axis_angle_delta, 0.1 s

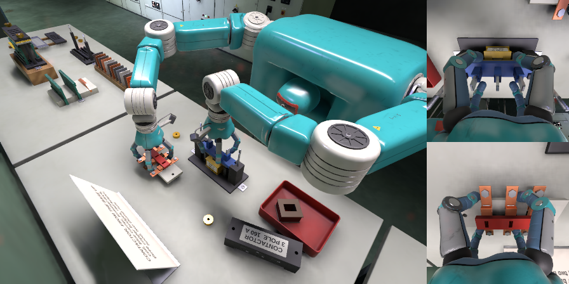R 505 -207 32, -1 -1 -100, 61 79 -2, 79, tips 0 -46 123, 46 0 123, 0 47 123, -46 0 123. L 359 -69 90, 0 1 -100, 80 -60 0, 69, tips 0 41 123, 41 0 123, 0 -42 123, -41 0 123. Base. Camera 670 288 588, -45 -55 -70, -79 61 3

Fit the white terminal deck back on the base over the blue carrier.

right position: -0.1 0.1 4.0; rotation: 0.83 -0.52 0.18 0.2; gripper: 6.4; thumb: 0.0 1.7 -0.3; index: -2.8 0.0 -0.6; middle: 0.0 -2.8 -0.6; ring: 2.8 0.0 -0.6
left position: 0.0 0.4 4.7; rotation: 0.02 0.08 1.00 0.7; gripper: 11.6; thumb: 0.0 2.5 0.0; index: 2.5 0.0 0.0; middle: 0.0 -2.5 0.0; ring: -2.6 0.0 0.0
base: 0.0 0.0 0.0
